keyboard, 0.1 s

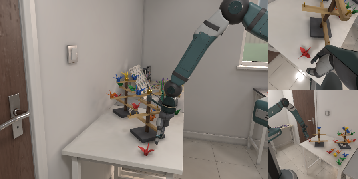R 111 417 810, -27 80 -53, 14 58 80, 9, tips 15 30 124, 15 64 126, 7 43 74. Base. Camera 506, 1 23 97, 100 -3 0

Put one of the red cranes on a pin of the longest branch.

> a2 s2 i1 q8
